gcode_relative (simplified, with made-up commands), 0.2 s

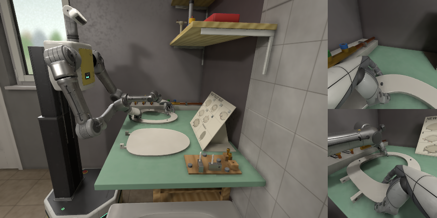R 396 177 798, -13 56 -82, 98 21 -1, 36, tips 13 16 134, 17 88 135, 7 47 70, -10 45 62. L 708 302 798, 31 -49 -82, -85 -53 0, 32, tips 13 -17 134, 16 -83 135, 7 -48 69, -11 -45 61. Base. Camera 544 -1125 1281, 7 95 -30, 100 -6 2

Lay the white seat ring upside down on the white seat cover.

T1 G91 G1 X0.1 Y0.1 Z12.4 A0.0 B0.0 C0.0 S21.2
T1 M100 (thumb) 0.0 -1.2 1.0
T1 M100 (index) -0.3 2.0 1.1
T1 M100 (middle) 0.0 1.0 -0.9
T1 M100 (ring) -1.0 0.8 -1.0
T2 G91 G1 X-0.5 Y0.7 Z12.1 A0.0 B0.0 C0.0 S17.9
T2 M100 (thumb) 0.9 -6.1 -1.1
T2 M100 (index) 1.0 4.0 -1.0
T2 M100 (middle) 0.0 -1.0 -1.0
T2 M100 (ring) 0.0 -2.1 -0.7
